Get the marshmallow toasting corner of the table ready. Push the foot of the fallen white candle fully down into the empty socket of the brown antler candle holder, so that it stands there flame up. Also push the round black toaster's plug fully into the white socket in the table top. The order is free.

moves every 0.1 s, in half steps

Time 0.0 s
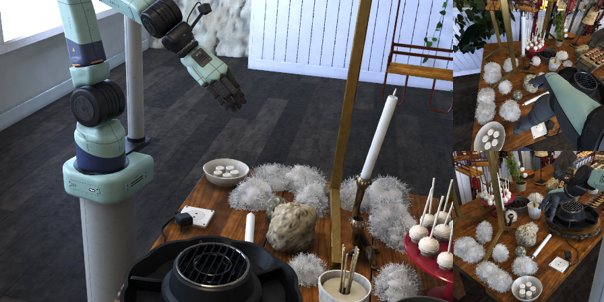C524 R500608573534586538566507425096t515488623i521606624m504606625r487607622l472604602e392542633

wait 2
Ri501500500r500489501l500498501
Ri502500500m501500500r500458494l502476507
Rm502500500r502436467l506446496
Rm502500500r503448447l507438468
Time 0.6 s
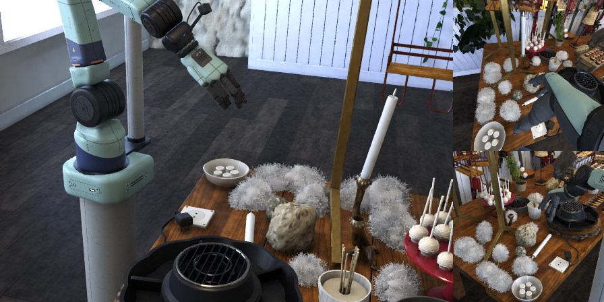C524 R500608573534586538566507425096t515488623i523605624m505606625r488565615l474579609e392542633

Ri501500500r502476454l504461454
Rr501496475l502487462
Rr500500493l500501483
Rt500501500i500499500m500499500r500500496
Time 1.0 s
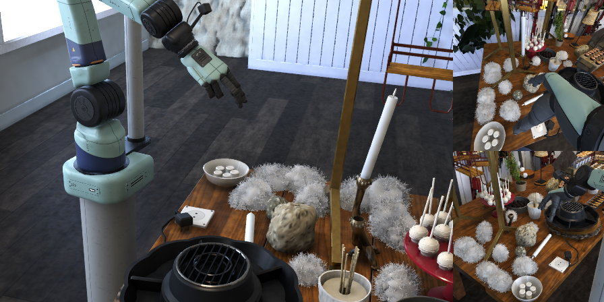C524 R500608573534586538566507425096t515488623i524605624m506606625r490540568l478539562e392542633

R499504498498498501500t500512501i500485501m500488500l501500498
R497508495497494500500i500485501r500500499
R491518491493488500500t500514501i500487500m500488500
R488530486488480501500t500512500i500489500m500488500
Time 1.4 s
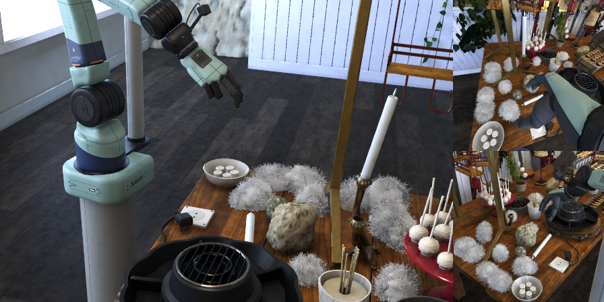C524 R500609572533586538568506427077t515500624i524590625m506595625r490540566l479539560e392542633

R482542481484470502500t500511500i500495500m500488500
R478554476480464502500t500506500i500495500m500495500
R474560474477458502500t500501500i501500500
R473562472475456503500t500511499i500493499m500495499r500500499l500500498
